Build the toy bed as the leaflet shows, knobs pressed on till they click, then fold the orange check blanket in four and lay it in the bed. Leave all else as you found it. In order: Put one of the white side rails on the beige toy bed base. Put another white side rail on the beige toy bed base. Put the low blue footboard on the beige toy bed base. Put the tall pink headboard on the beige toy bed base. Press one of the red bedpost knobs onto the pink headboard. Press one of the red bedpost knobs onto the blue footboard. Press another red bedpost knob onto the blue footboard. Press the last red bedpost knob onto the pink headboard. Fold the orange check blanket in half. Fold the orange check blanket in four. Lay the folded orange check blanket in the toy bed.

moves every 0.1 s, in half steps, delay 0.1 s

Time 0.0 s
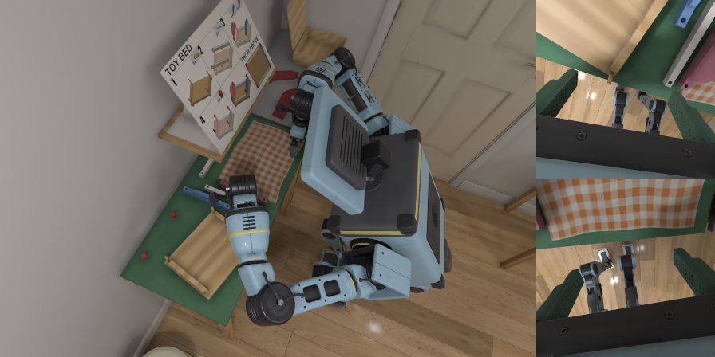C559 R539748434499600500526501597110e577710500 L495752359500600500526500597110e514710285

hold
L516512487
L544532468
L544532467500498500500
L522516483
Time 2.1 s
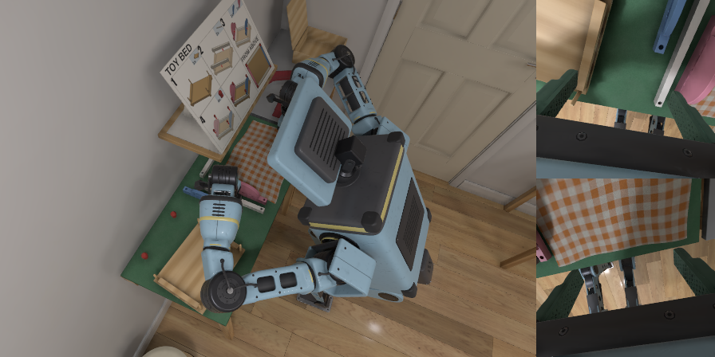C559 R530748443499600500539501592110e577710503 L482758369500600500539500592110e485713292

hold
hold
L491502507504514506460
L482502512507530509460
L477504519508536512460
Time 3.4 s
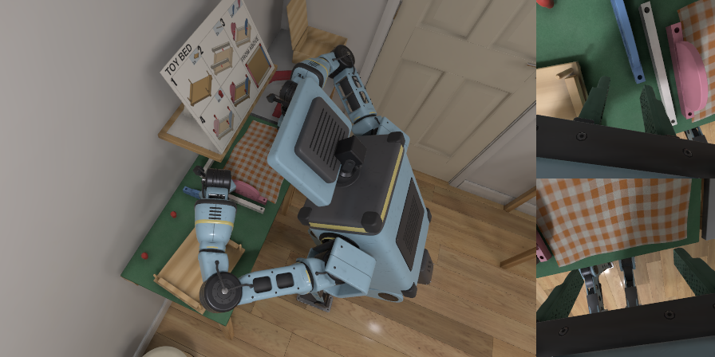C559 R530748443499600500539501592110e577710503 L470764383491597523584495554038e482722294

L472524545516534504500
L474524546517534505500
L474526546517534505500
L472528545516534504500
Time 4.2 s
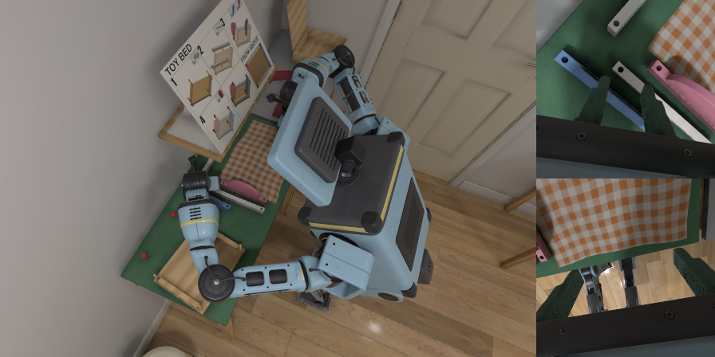C559 R530748443499600500539501592110e577710503 L458775403505588547600492503038e478736304

L480522543516534504500e495530537
L483520545516534503500e497532542
L486518544516534503500
L491516548516532504500
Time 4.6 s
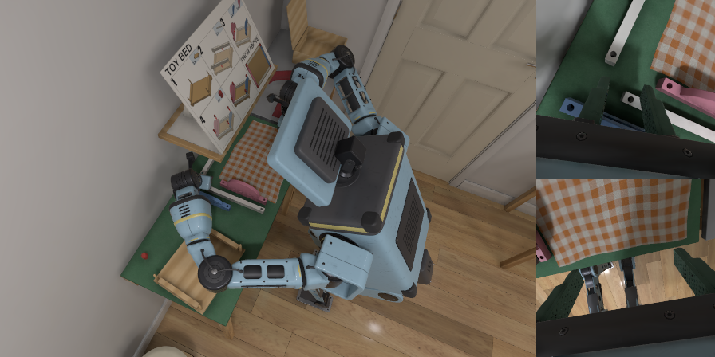C559 R530748443499600500539501592110e577710503 L455779411515583553598495480038e477741311

L496516557513526505500
L509512577507516503500
L517508588
L514502560
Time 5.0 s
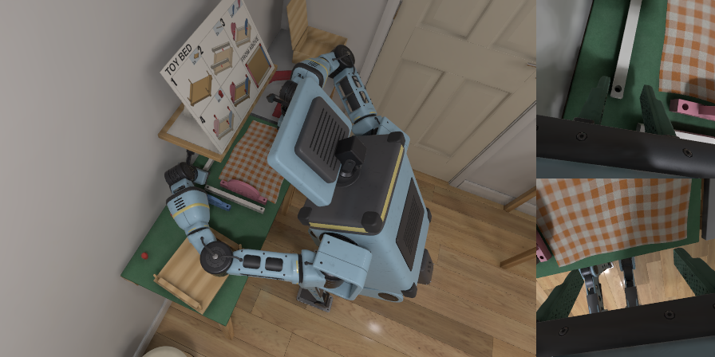C559 R530748443499600500539500592110e577710503 L455782427524579557592500461038e479746330

L505500519
L498498499
hold
L502500505e499492502
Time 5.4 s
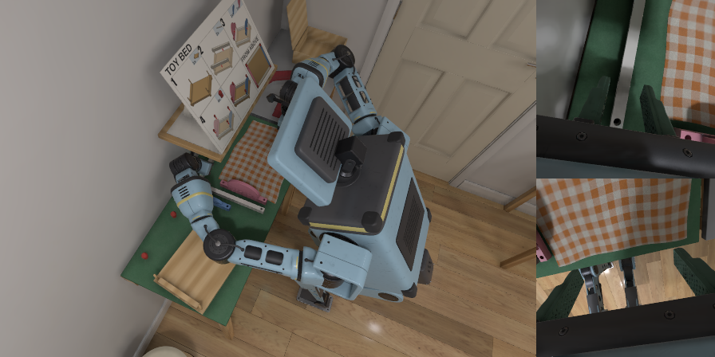C559 R530748443499600500539501592110e577710503 L456782432524579557592500462038e479746332

L514504534e506494526
L523508559e512498553
L527516570e519506564
L524522562e519506558
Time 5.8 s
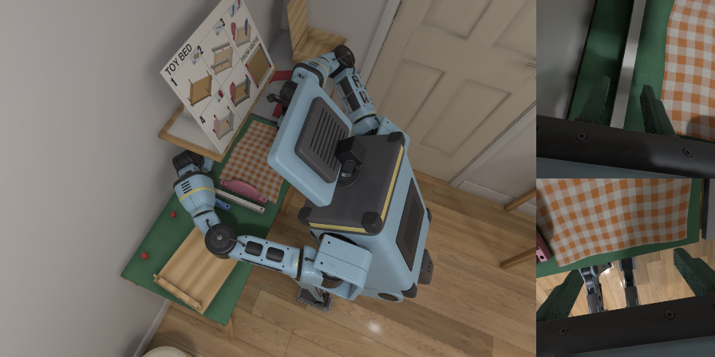C559 R530748443499600500539501592110e577710503 L459783440524579557592500461038e481745341

L519528547
L513530531
L506522516
hold
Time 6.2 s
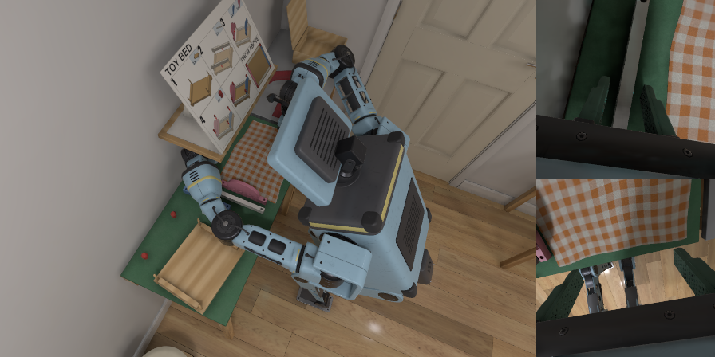C559 R530748443499600500539501592110e577710503 L463789449524579557592500462038e484747348

L500500500
L500500500500500500462
hold
hold
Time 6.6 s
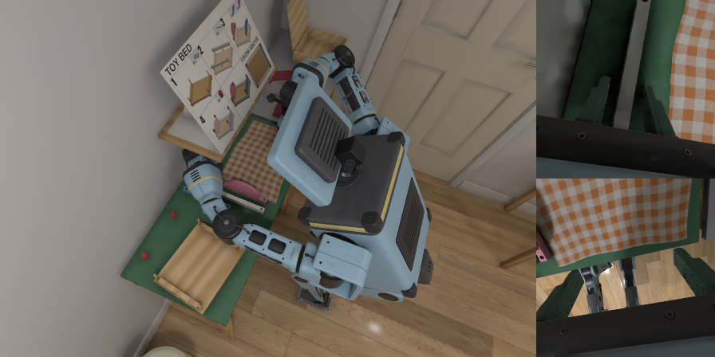C559 R530748443499600500539501592110e577710503 L463790450524579557592500462023e484748349

hold
hold
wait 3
L500492500
L499482493
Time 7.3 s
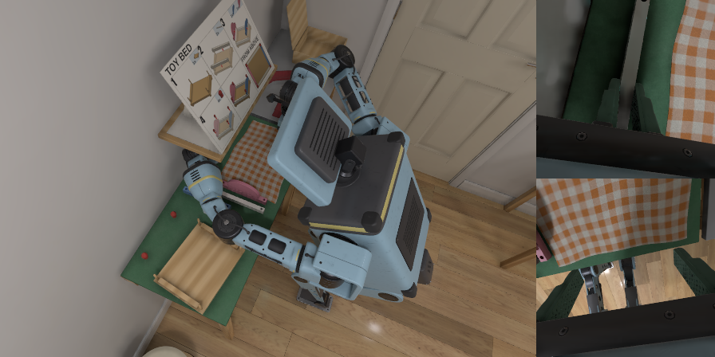C559 R530748443499600500539501592110e577710503 L463790450524579557592500462015e484748349

L485474459500508500500
L472470421500516500500
L466466401500520500500
L468464400500522500500e481486438
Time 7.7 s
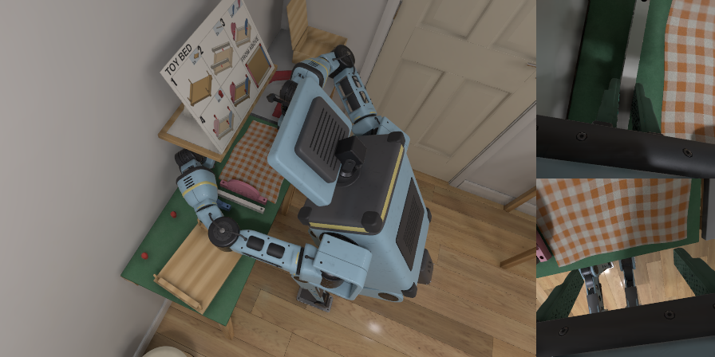C559 R530748443499600500539501592110e577710503 L459784438527579555589500455015e482746342

L475456405501516498500e484478430
L486452405e485478418
L504462402e489490402
L519474399e496496392
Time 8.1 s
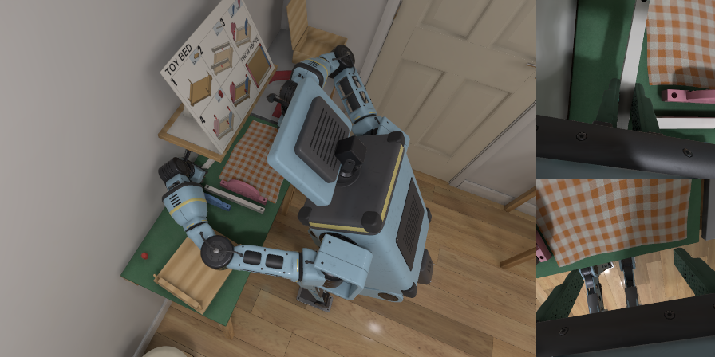C559 R530748443499600500539501592110e577710503 L455775418532579553585500447015e478743326

L515482398
L500480398
L478472402498504499500
L458466409e509484454
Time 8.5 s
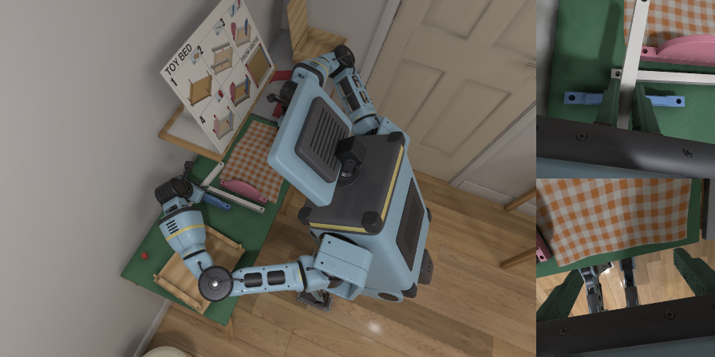C559 R530748443499600500539501592110e577710503 L456770396532579553585500447015e478742304

L444462416500504500500e505476472
L442462417500504500500e503478484
L449468411500504500500e504482480
L465482407500504500500e507488468
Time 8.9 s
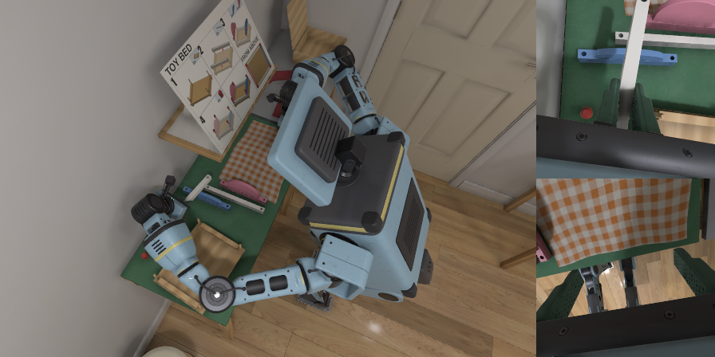C559 R530748443499600500539501592110e577710503 L445762377534579551583500444015e480738296

L498506408500506500500
L525526419500506500500
L525524450
hold
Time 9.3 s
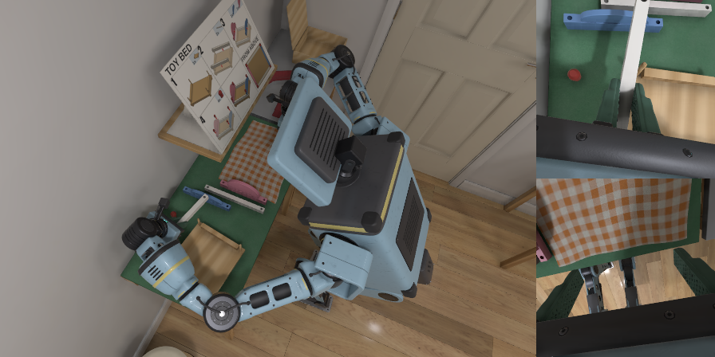C559 R530748443499600500539501592110e577710503 L445765358536579550581501442015e484740282

hold
hold
L484496476500496500500
L467492449500492500500
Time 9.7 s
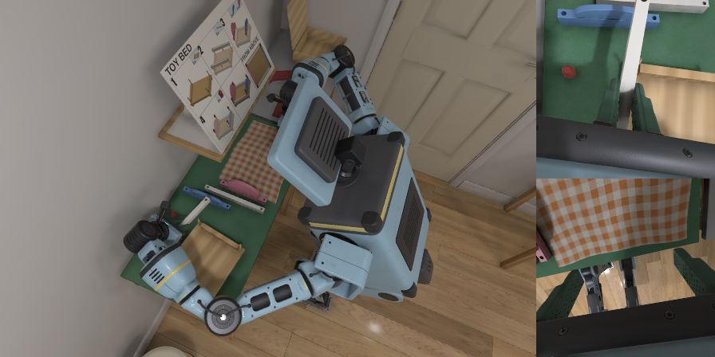C559 R530748443499600500539501592110e577710503 L445765358536579550581500441015e484740283

L458496435500488500500
L460502440500488500500
L475504461
hold
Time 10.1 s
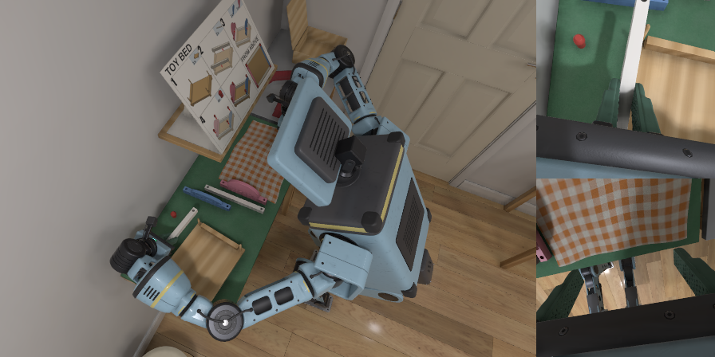C559 R530748443499600500539501592110e577710503 L436764344532578553586500448015e486740280

hold
hold
L518506493e515498474
L535512484499498502500
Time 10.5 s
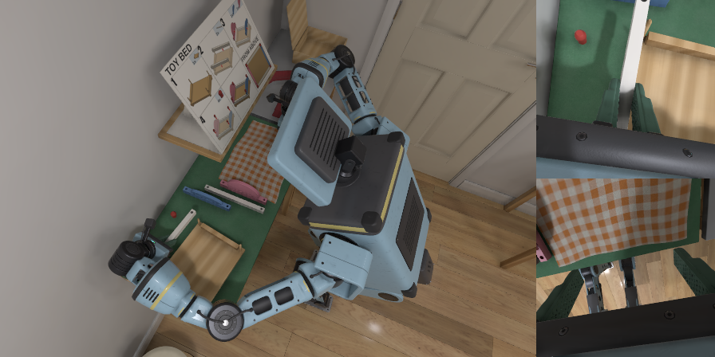C559 R530748443499600500539501592110e577710503 L437765344532579553585500448015e486740280

L527512487
L510512496
L500518500
L500522500
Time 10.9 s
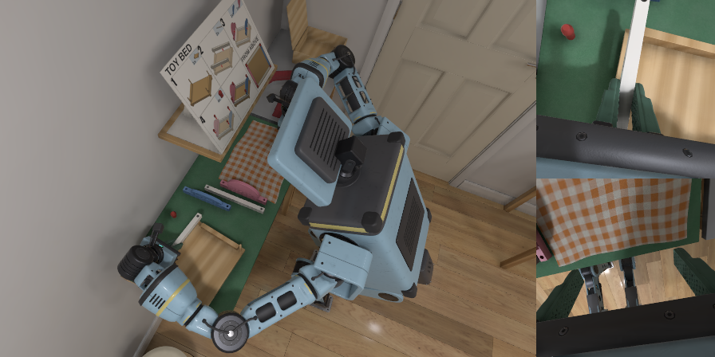C559 R530748443499600500539501592110e577710503 L442768342531579553586501449015e489740273

L500514500
hold
hold
L500528500
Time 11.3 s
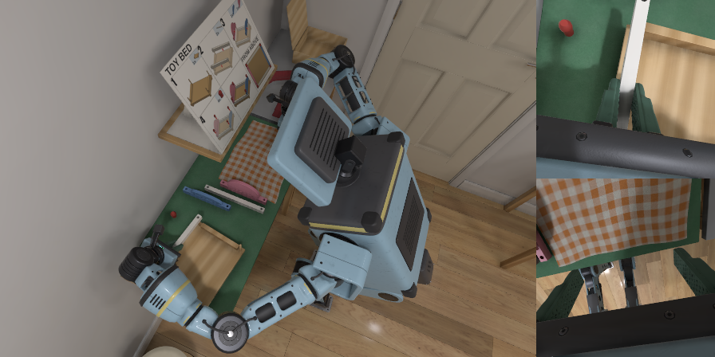C559 R530748443499600500539501592110e577710503 L441770342531579553586501449015e489742273

L500554500
L500560500
L500546500
L500526500
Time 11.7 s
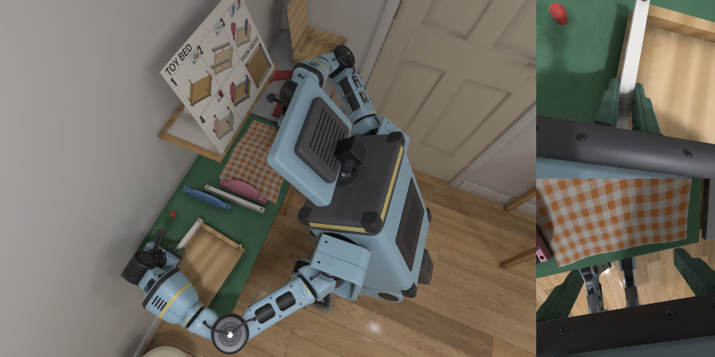C559 R530748443499600500539501592110e577710503 L441780342531579553586501449015e490745272

hold
hold
L500502500500500500519
hold
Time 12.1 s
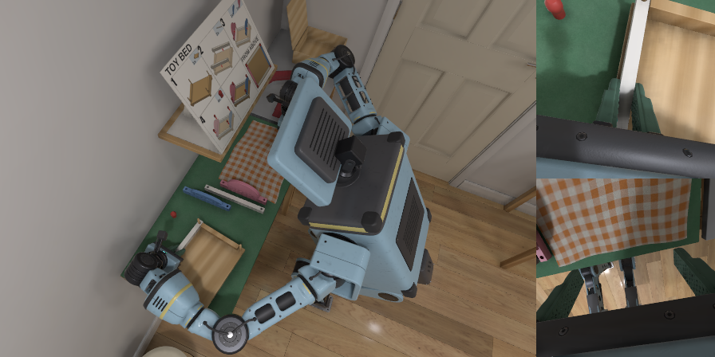C559 R530748443499600500539501592110e577710503 L441782342531579553586501449017e490746272

hold
hold
L500494500
L500472500
L503452503497498501491e498474499
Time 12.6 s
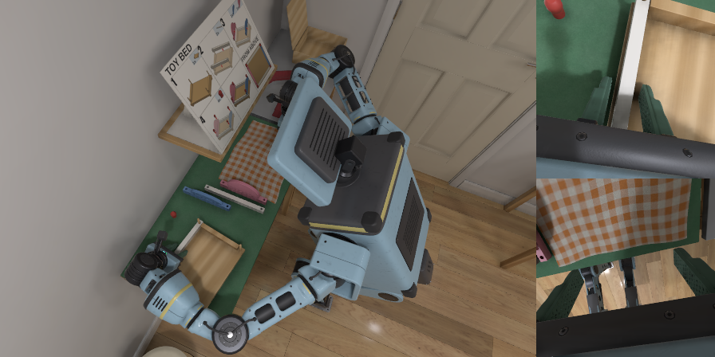C559 R530748443499600500539501592110e577710503 L441782342531579553586501449034e490746272

L517458516495486502500
L532478527490472502500
L540490530488466503500
L539492532488464503500
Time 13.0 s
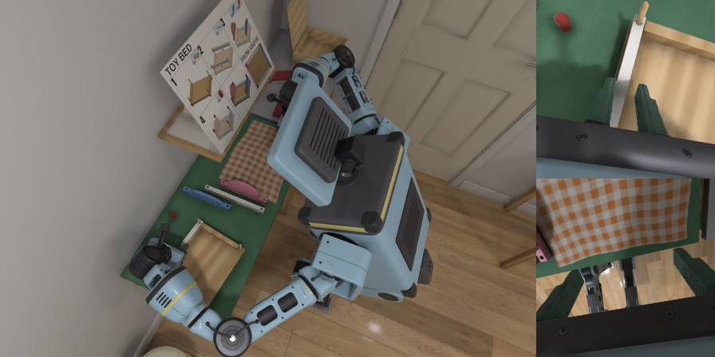C559 R530748443499600500539501592110e577710503 L445775345524582552591500458025e492742269

L538492533488464503500
L538492533488466503500
L539496532487466501500
L539498532487464499500
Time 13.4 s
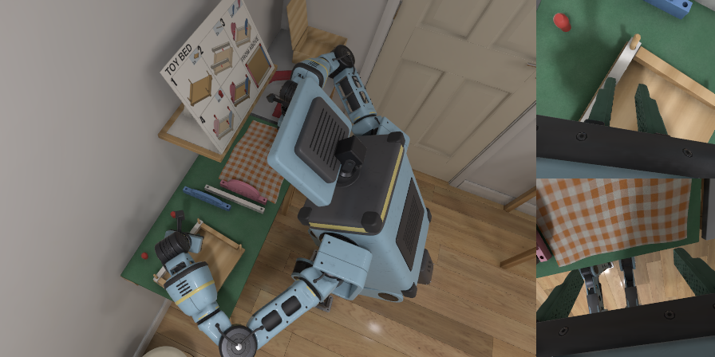C559 R530748443499600500539501592110e577710503 L453773352508587548599500483025e495740265

L540500534487464499500
L542502535486466496500
L544504536487466495500e483482525
L544506536487464495500
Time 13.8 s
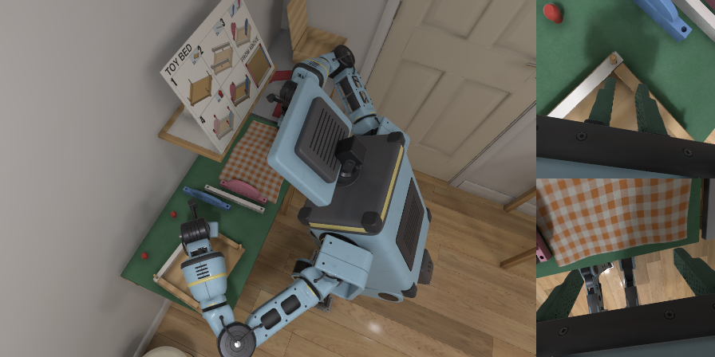C559 R530748443499600500539501592110e577710503 L463773360496592539599499513025e492737268

L542506535488464497500
L542510535486466496500
L542510535486466496500
L544510536487464495500
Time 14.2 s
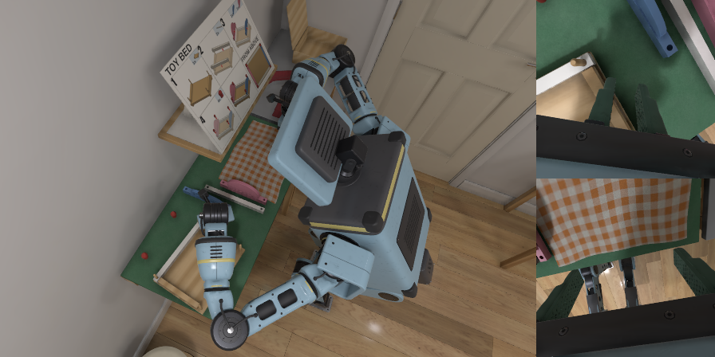C559 R530748443499600500539500592110e577710503 L472775367490595529594499535025e488735275

L544512534488464493500
L544512534490464493500e476486562
L544510534490466492500e479486561
L543510531491466490500e482492558
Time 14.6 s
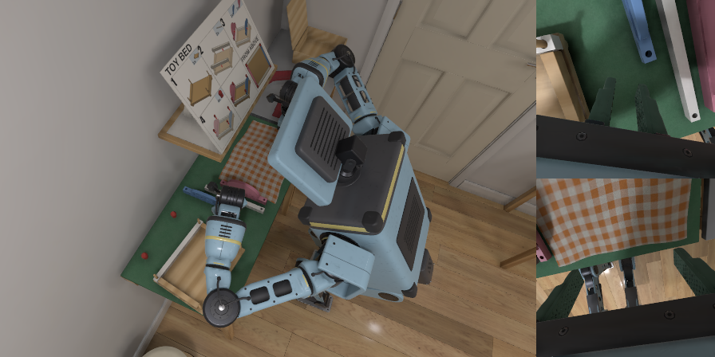C559 R530748443499600500539501592110e577710503 L481777374488598518581499559025e482733288

L543510531491464490500e485492561
L545514532491464490500
L546514535492466488500
L546514535492466488500
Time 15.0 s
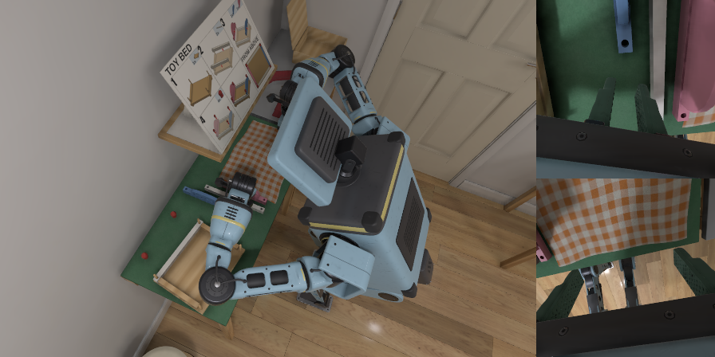C559 R530748443499600500539501592110e577710503 L492780382493599507560499580025e478732304

L546512535491464490500
L543512531493468491500
L527508518496480494500
hold
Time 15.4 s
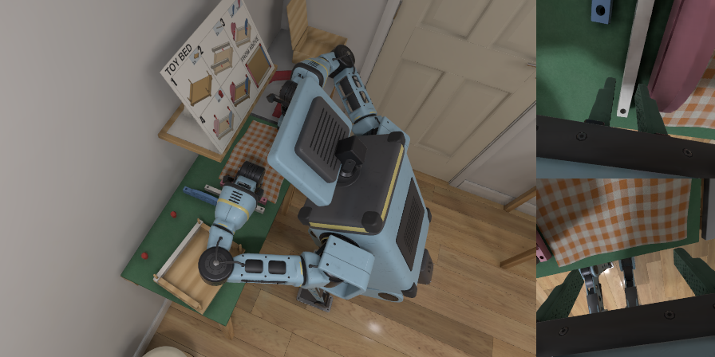C559 R530748443499600500539501592110e577710503 L501783389499600500539500592025e477732315

hold
L500500500
L495500502
L467506510
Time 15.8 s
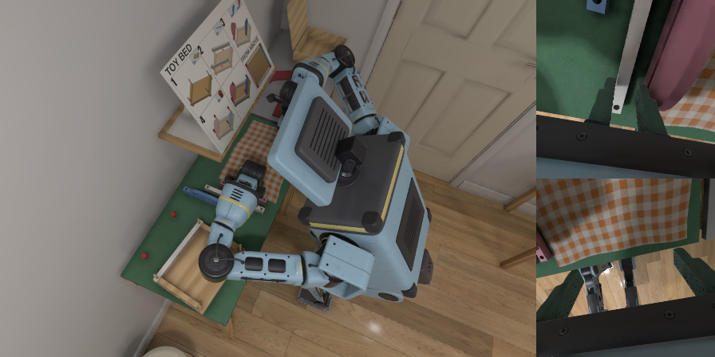C559 R530748443499600500539501592110e577710503 L502783389500600500538500593025e477732315

L438512519e499504502
L432522521e500506506
L442526519
L457532514
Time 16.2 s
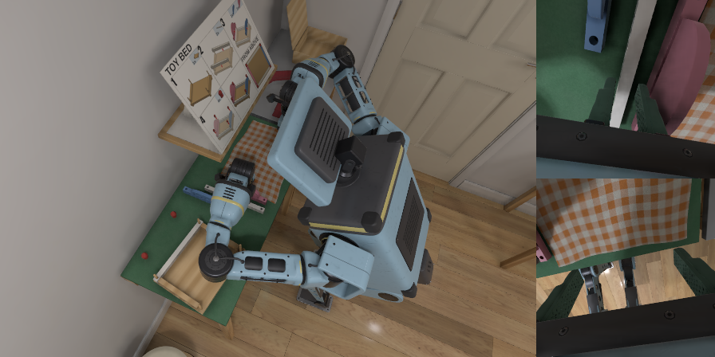C559 R530748443499600500539501592110e577710503 L491785393500600500538500593025e477733316

L469534511500500500500
L482522506
L495508502
hold
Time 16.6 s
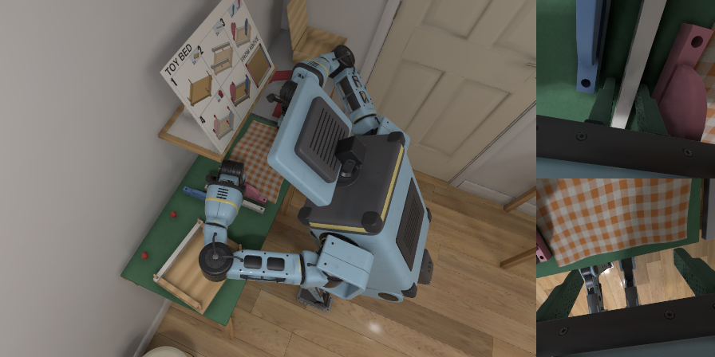C559 R530748443499600500539501592110e577710503 L484791395500600500538500593025e477737318

L500500500500500500475
L500500500
hold
hold
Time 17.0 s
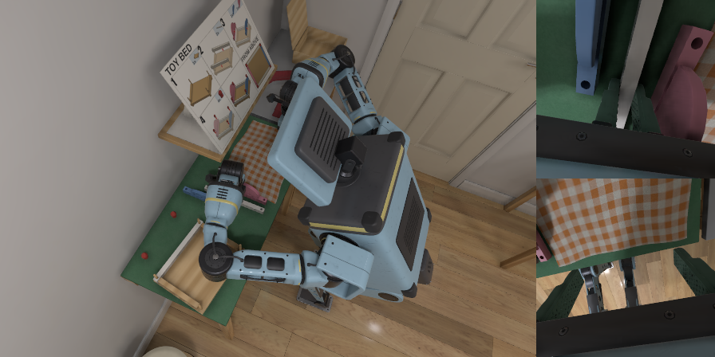C559 R530748443499600500539501592110e577710503 L484791395500600500538500593016e477737318

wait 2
L500492500
L504480500
L528454490500492500500
L554430479500484500500
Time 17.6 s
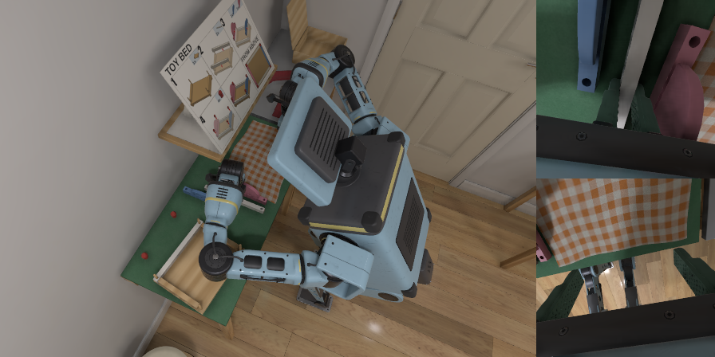C559 R530748443499600500539501592110e577710503 L485788395500600500537500593015e477735317

L563420468500480500500e504450480
L559422458500478500500
L543438449500474500500
L527454442499470497500
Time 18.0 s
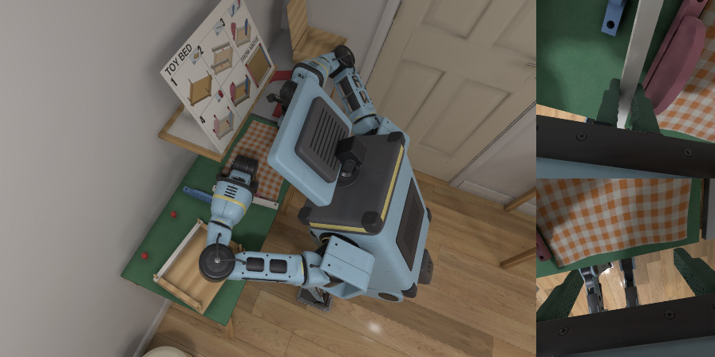C559 R530748443499600500539501592110e577710503 L497774389499600500525500597015e478727313

L513472438499464497500
L503482436500462500500
L495490430500462500500
L488494425498462499500
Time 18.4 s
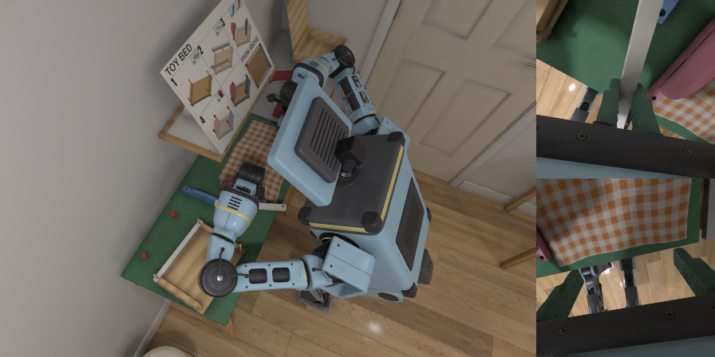C559 R530748443499600500539501592110e577710503 L500767374499600500496500600015e481724297

L486498425498462499500
L486500425500462500500
L484500424500462500500e537502413
L482500423500462500500e541504418
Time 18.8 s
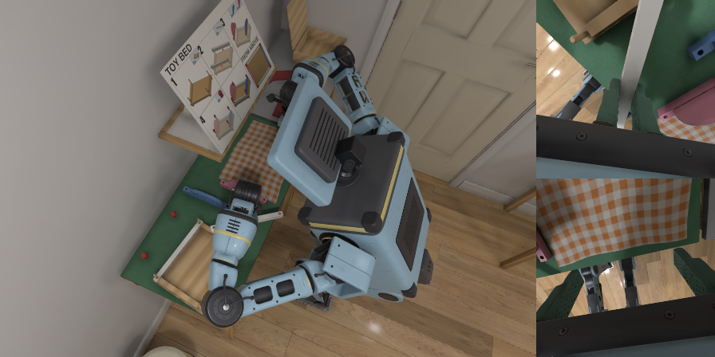C559 R530748443499600500539501592110e577710503 L497766357500600500468499595015e487725279

L482498425498462499500
L482500425498462499500
L477500425500462500500
L475502425500464500500
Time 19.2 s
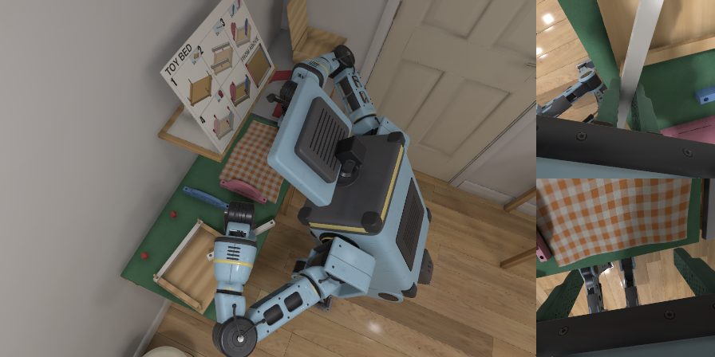C559 R530748443499600500539501592110e577710503 L493766343500600500445500584015e494727267

L474502424500464500500
L470502422498462499500
L467500423498462499500
L469502430500464500500
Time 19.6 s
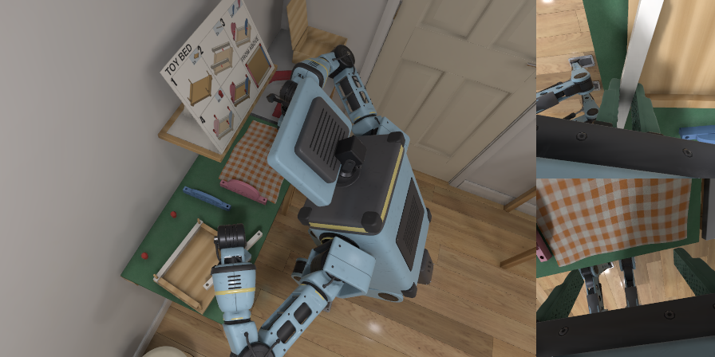C559 R530748443499600500539501592110e577710503 L487767324501600500422500562015e509733251

L481502457499478502500
L495500485
hold
L499500502500500500500
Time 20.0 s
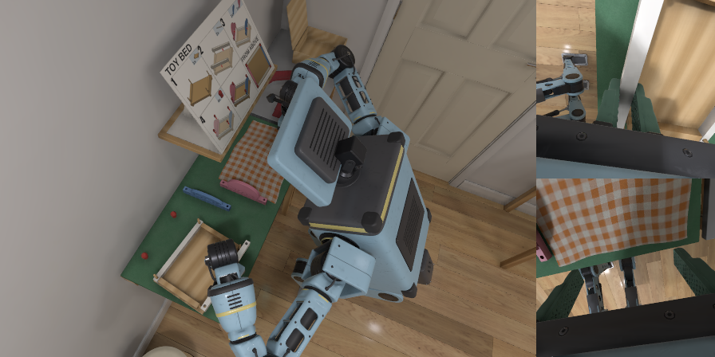C559 R530748443499600500539501592110e577710503 L483767317500600500414500551015e513734248

L495500502
L480504507
L466506509
L473510508500502500500
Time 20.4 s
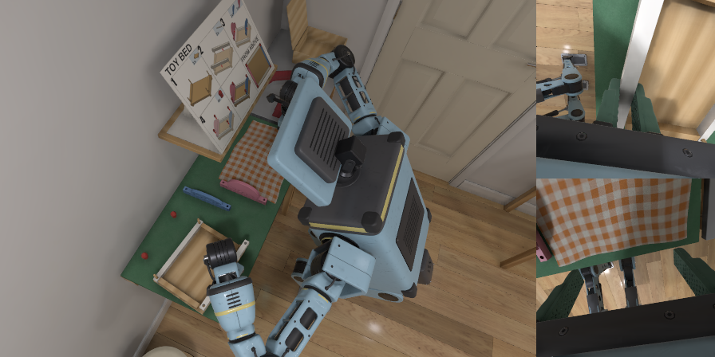C559 R530748443499600500539501592110e577710503 L480767317500600500414500551015e511734250

L490512504
L500518500
L501522498
L500514500
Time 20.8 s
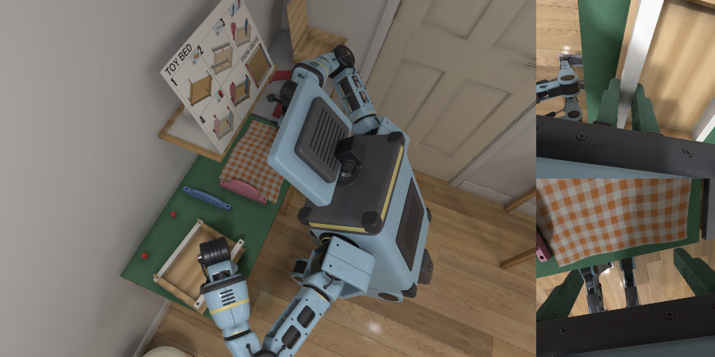C559 R530748443499600500539501592110e577710503 L478770318500600500414500552015e510734250

hold
L500500500
hold
L500504500
L500528500
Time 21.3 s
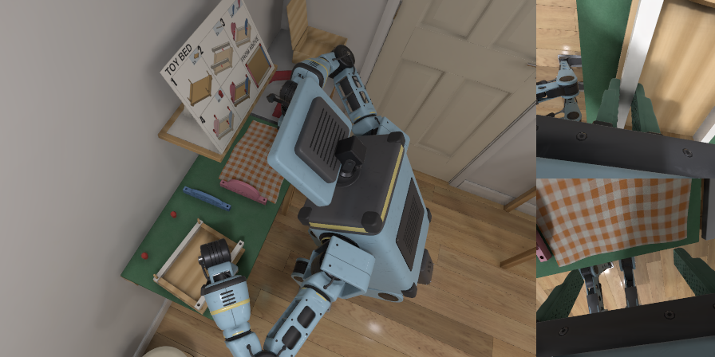C559 R530748443499600500539501592110e577710503 L478772318500600500414500552015e511735250

L500552500
L500556500
L500546500
L500526500
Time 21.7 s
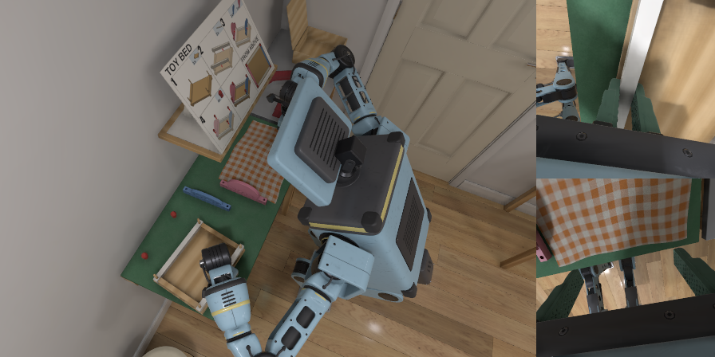C559 R530748443499600500539501592110e577710503 L478782318500600500414500552015e512737249

L500508500
L500500500
hold
L500500500500500500519
hold
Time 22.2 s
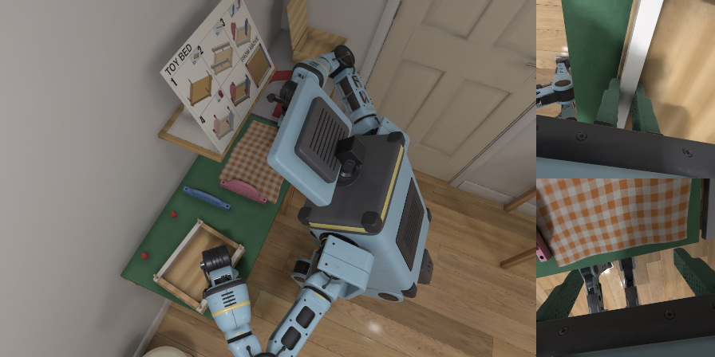C559 R530748443499600500539501592110e577710503 L478784318500600501414500552015e512737248

hold
hold
L500496500
L500474500
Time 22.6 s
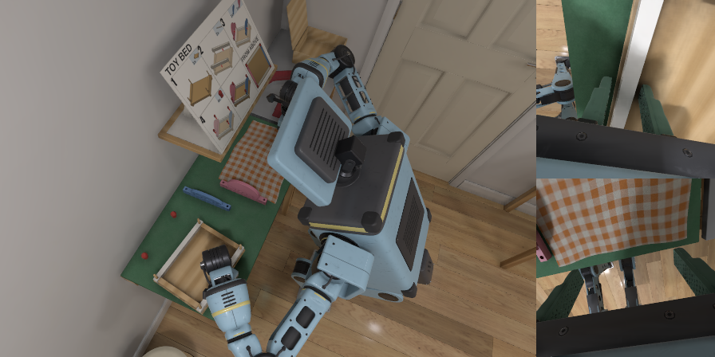C559 R530748443499600500539501592110e577710503 L478784318500600500414500552034e512737248

L498452504500502500500e491484505
L499458523497516503500e474482520
L497478544493530506500e458484532
L497490553493536506500e452486543
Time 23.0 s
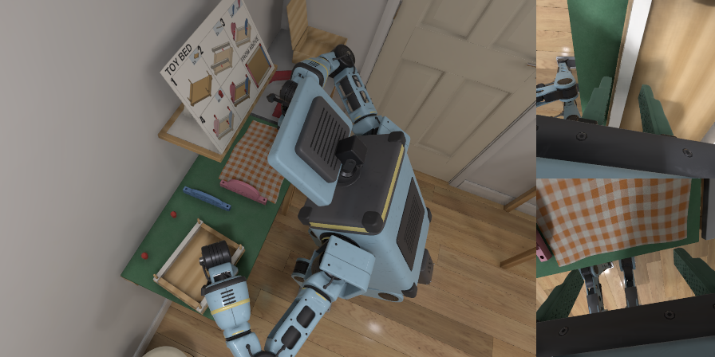C559 R530748443499600500539501592110e577710503 L478776321498600499419499559034e507734252

L497490553493538506500e454488542
L496490550493538506500e456488542
L496490550493538506503e462486543
L495492552494536508500
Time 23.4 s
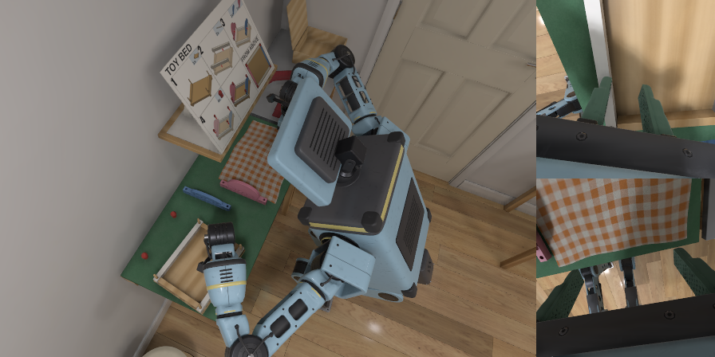C559 R530748443499600500539501592110e577710503 L477774331494600495436499577034e500732260

L494494556494536508500
L493498569497538507500
L493500579499538508500
L493504584498538510500
